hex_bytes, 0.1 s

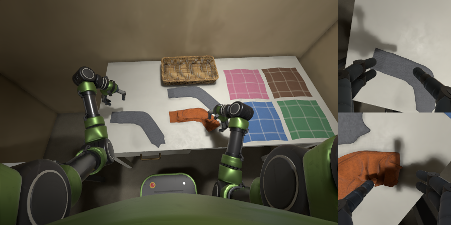R 269 790 349, 3 100 -4, 62 -5 -78, 75, tips 0 -47 146, 12 46 146, -12 45 147. L -308 737 470, 0 100 0, 95 0 30, 65, tips 0 42 146, 12 -40 147, -12 -40 147. Base. Head -3 62. Camera 1663, 0 88 47, 100 0 0

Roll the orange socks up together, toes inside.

8047FC8028117F57FE5E18008008008008008008008008008008008008008008007B9800800800800800800800800800800800800800800
